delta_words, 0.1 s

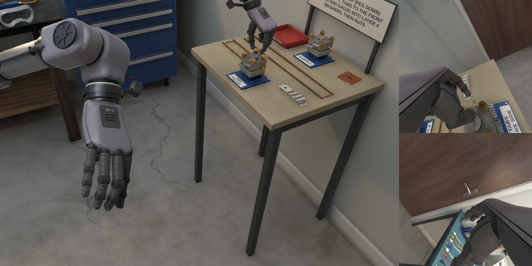R -158 506 438, -36 87 -34, 56 -10 -82, 96, tips 15 -12 123, 26 105 124, 5 106 125, -16 106 122, -40 102 103. L 225 657 1201, -2 100 0, -72 -1 69, 15, tips 15 -25 124, 22 -67 125, 5 -43 74, -11 -40 66, -27 -38 59. Base. Camera 797, 2 66 75, 100 -3 0

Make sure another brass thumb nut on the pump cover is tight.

R right 0t500500500 L left 4 near 2 ccw 17 tipright 1 open 1t500499500i500500500m500500499r500500499l500500500 B500500500
